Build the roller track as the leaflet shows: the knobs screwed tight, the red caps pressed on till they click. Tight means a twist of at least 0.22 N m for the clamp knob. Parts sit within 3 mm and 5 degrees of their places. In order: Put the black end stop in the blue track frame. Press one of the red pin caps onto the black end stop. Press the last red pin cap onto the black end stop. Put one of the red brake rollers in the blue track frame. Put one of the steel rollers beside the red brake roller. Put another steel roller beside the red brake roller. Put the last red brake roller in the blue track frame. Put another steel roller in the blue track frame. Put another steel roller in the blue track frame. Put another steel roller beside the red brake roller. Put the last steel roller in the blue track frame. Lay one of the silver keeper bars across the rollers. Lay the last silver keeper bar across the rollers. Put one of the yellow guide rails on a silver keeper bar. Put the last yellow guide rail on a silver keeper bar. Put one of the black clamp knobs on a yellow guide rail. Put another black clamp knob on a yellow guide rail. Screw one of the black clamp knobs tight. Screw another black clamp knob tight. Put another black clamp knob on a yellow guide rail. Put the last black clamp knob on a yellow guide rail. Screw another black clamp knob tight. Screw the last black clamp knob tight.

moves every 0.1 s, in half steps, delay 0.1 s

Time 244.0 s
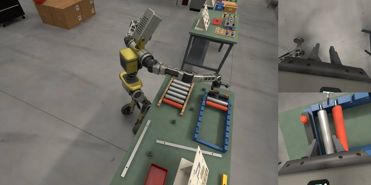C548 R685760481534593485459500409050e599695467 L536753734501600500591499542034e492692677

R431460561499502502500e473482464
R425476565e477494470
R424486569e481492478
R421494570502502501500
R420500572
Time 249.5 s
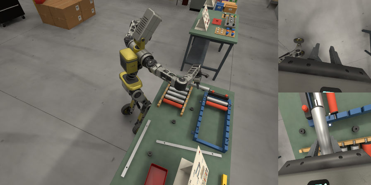C548 R649753494533593484457500410037e584697450 L537753734501600500591499542034e492692677

R559498409501498498500
R559498409
R559498409e502494505
R560502412e511488511
R559504414
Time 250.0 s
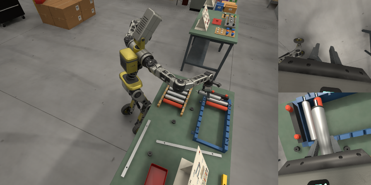C548 R667754466533593485457500410037e582698448 L537753734501600500591499542034e492692677

R556512417498498499500
R550518427
R538528446
R526538467
R514542486
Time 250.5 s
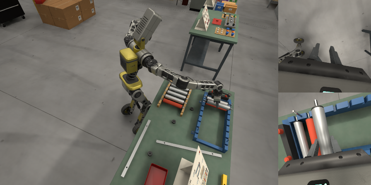C548 R678761448533593484458500409037e589698454 L537753734501600500591499542034e492692677

R505536498
R501522503
R499510502
R499502502
hold
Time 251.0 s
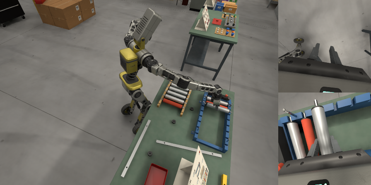C548 R679768447533593484458500409037e590699456 L537753734501600500591499542034e492692677

R499498502
hold
R500500500
R500508500
R499518502
R499528502
R498532499
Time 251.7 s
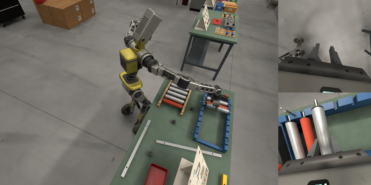C548 R679770448533593484458500409037e591700456 L537753734501600500591499542034e492692677

R498528499
R499524502
R499520502
R500514500
R500506500
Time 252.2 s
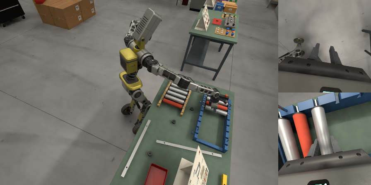C548 R679779447533593484458500409037e593703458 L537753734501600500591499542034e492692677

hold
hold
R499502502500500500514
R499502502500500500510
hold
